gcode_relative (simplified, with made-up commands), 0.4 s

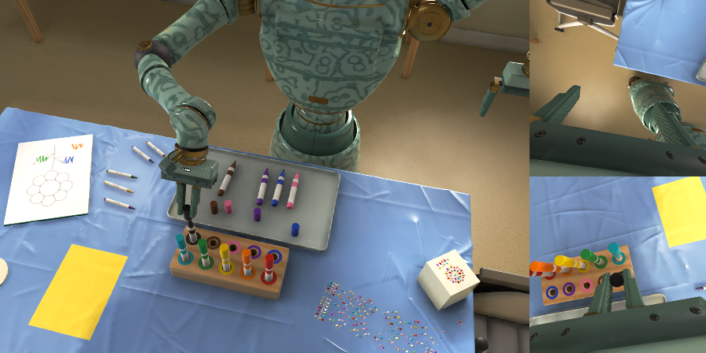R 689 -216 174, 50 -1 -87, -1 -100 0, 18. L 362 440 304, 0 0 -100, 0 -100 0, 110. Base. Camera 1195 73 1046, -58 -13 -80, -23 97 1

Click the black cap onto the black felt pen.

T1 G91 G1 X0.6 Y1.3 Z-31.3 A0.1 B-0.5 C-0.5 S0.4
